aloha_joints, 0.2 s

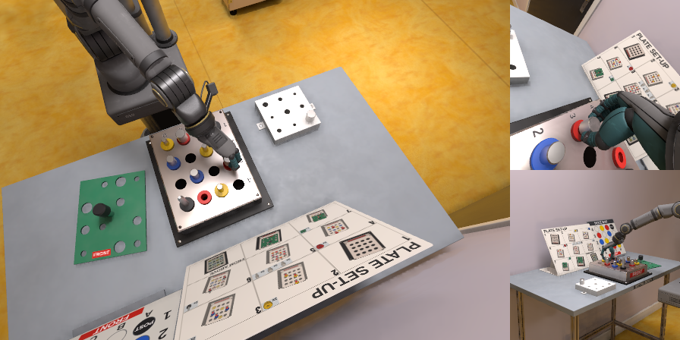R joints -12 16 10 103 -2 25 -2, 518 194 90, 0 0 -100, 91 41 0, 20, tips 12 22 104, 17 56 105, 3 55 105. Torso joints 493. Base. Camera 786 159 660, -35 13 -93, 39 92 -1
[-0.206, 0.274, 0.177, 1.799, -0.030, 0.429, -0.033, 0.25, 0.012, 0.022, 0.104, 0.017, 0.056, 0.105, 0.003, 0.055, 0.105, 0.493, 0.000, 0.000, 0.000]

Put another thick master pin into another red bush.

[-0.208, 0.285, 0.176, 1.813, -0.033, 0.404, -0.031, 0.08, 0.012, 0.023, 0.104, 0.017, 0.055, 0.105, 0.003, 0.055, 0.105, 0.493, 0.000, 0.000, 0.000]
